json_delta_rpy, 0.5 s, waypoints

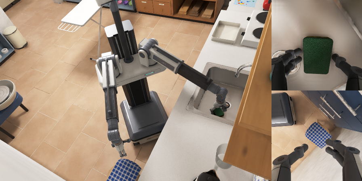R 685 -269 940, 0 0 -100, 100 -2 0, 43, tips 0 -31 146, 12 30 147, -12 30 147. L 564 540 768, 0 0 -100, -3 -100 0, 76, tips 0 47 145, 12 -46 146, -12 -46 146. Camera 1329 -107 2336, -62 4 -78, 28 94 -17

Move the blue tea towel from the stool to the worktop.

{"right": {"position": {"x": -0.4, "y": 0.5, "z": -90.6}, "rotation": {"roll": -0.4, "pitch": -0.2, "yaw": -23.9}, "grip": 0.35, "thumb": {"thumb_x": 0.0, "thumb_y": -0.3, "thumb_z": 0.1}, "index": {"index_x": 0.0, "index_y": 0.4, "index_z": 0.1}, "middle": {"middle_x": 0.0, "middle_y": 0.4, "middle_z": 0.1}}, "left": {"position": {"x": -5.3, "y": -1.3, "z": 199.5}, "rotation": {"roll": 0.7, "pitch": -1.0, "yaw": 2.2}, "thumb": {"thumb_x": 0.0, "thumb_y": -0.3, "thumb_z": 0.0}, "index": {"index_x": 0.0, "index_y": -0.2, "index_z": 0.0}, "middle": {"middle_x": 0.0, "middle_y": 0.4, "middle_z": 0.0}}}
